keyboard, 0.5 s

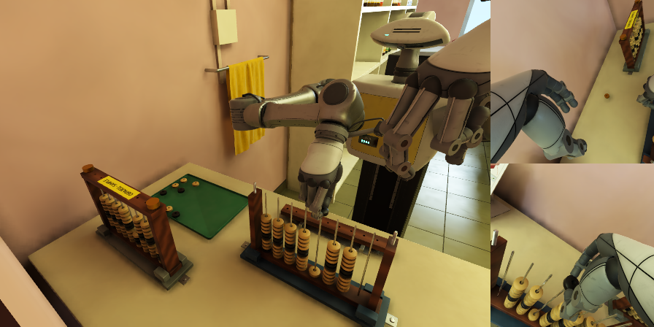R 137 355 404, -2 100 -10, -58 -9 -81, 11, tips 17 31 122, 18 69 123, 7 48 70, -11 45 62. L 194 144 247, 0 100 0, 97 0 26, 54, tips 13 -16 134, 26 -86 135, 6 -86 135, -11 -44 71. Base. Camera 577, -3 49 87, 100 6 0

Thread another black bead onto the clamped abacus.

R> f13 s1 x11
